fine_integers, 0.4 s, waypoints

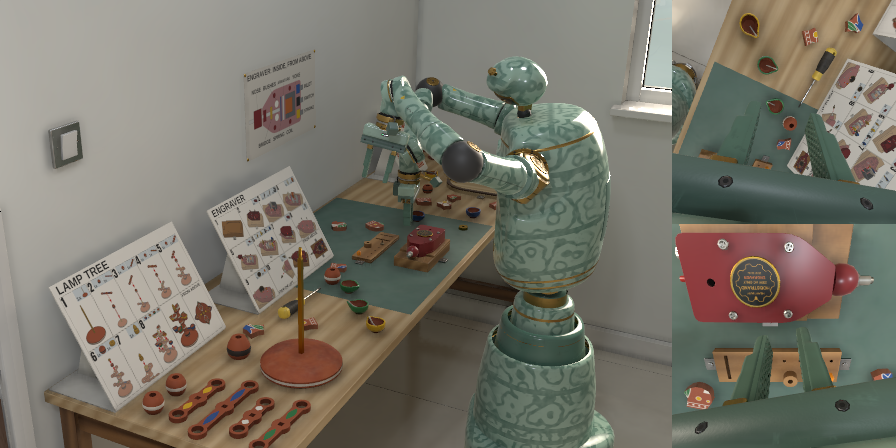R 415 -21 122, 0 0 -100, 3 100 0, 24. L 456 333 375, 20 18 -96, 98 -1 20, 43. Base. Camera 117 2371 1079, 20 -91 -38, -98 -21 1
41511,-2053,12180,-509,-31385,75,2400,45641,33275,37459,21838,21997,4289,4262,0,0,0

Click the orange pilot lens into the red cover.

47667,-45,11697,7789,-30462,65,2400,45599,33243,37462,21837,21994,4285,4263,-2,1,0
